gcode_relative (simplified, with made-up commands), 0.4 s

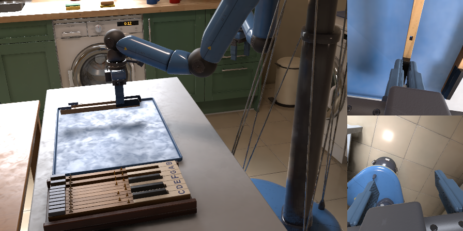R 221 -519 55, 0 0 -100, -48 -88 0, 94. L 556 195 74, 0 0 -100, 49 -87 0, 10. Base. Camera -57 1472 658, 27 -86 -42, -96 -29 -2

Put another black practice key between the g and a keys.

T2 G91 G1 X-23.7 Y73.5 Z6.3 A0.0 B0.0 C0.0 S0.0
